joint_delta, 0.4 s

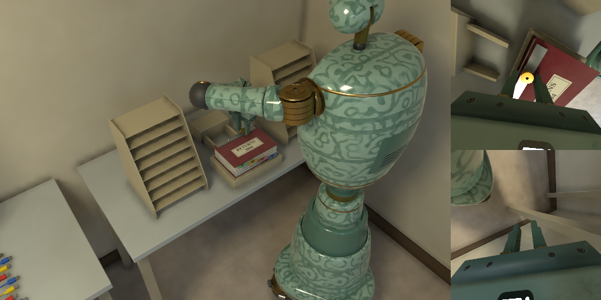R joints 13 34 -112 65 -29 -59 -111, 134 -281 591, 52 1 -85, 85 1 52, 22. L joints 87 34 -115 101 -122 74 -27, 419 164 914, -1 0 -100, -98 -22 1, 34. Torso joints 424. Base. Camera -648 926 2041, 62 -38 -69, -58 -82 -6

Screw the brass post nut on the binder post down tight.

L439519584498441572972500 B500500500
